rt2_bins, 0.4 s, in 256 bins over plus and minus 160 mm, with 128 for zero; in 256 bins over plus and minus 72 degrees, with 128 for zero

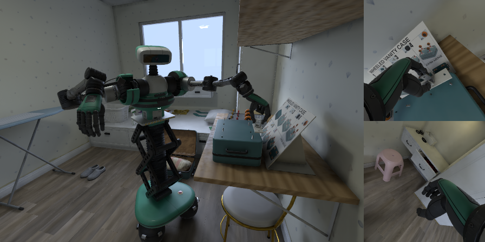R 423 -490 1116, 1 1 -100, 82 -57 0, 42, tips 15 18 125, 21 75 125, 4 76 125, -12 76 122, -28 78 109. L 716 150 1067, 0 -1 -100, -81 -58 1, 20, tips 15 -28 124, 24 -63 126, 6 -64 125, -10 -43 56, -22 -41 51. Base. Camera 1100 -640 1336, -74 60 -30, 64 77 -4

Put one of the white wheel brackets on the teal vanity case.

0 128 128 128 128 128 128 143 128 128 128 128 128 128 128 128 128 128 128 128 128 128 128 121 125 126 128 126 128 241 128 128 128 128 128 128 128 128 128 128 128 128 128 128 128 128 128 128
